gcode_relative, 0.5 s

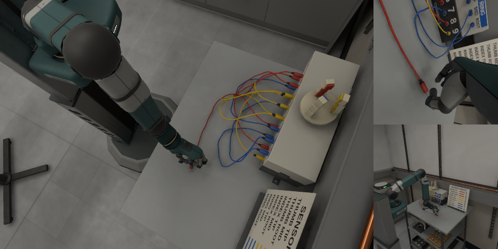R 495 -204 31, 6 -44 -89, 99 12 0, 9, tips 18 30 106, 17 65 108, 7 43 74. Base. Camera 642 -305 945, -22 25 -94, 94 33 -13

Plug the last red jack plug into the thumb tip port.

G91 G1 X-1.6 Y1.8 Z-22.7 A-1.2 B0.4 C1.0 S9.5
